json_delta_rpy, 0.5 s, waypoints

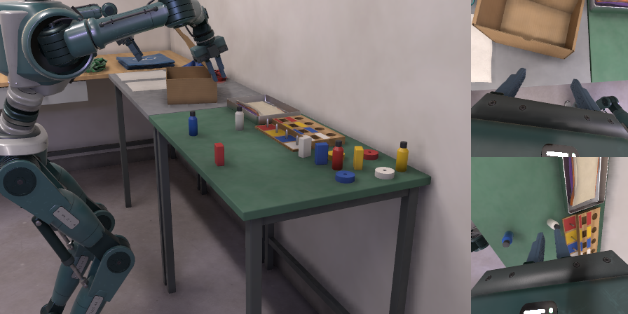R 570 -46 966, 34 -1 -94, 94 -6 34, 20. L 444 463 974, 47 -16 -87, -31 -95 0, 90. Base. Camera -138 -1636 1305, 41 85 -34, 90 -44 -1

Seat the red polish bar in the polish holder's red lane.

{"right": {"position": {"x": 0.0, "y": 0.1, "z": 0.0}}, "left": {"position": {"x": 102.8, "y": -25.0, "z": -54.4}, "rotation": {"roll": 0.6, "pitch": -0.1, "yaw": -0.1}}, "base": {"forward": 0.3, "left": 0.0, "turn_left": 0.0}}
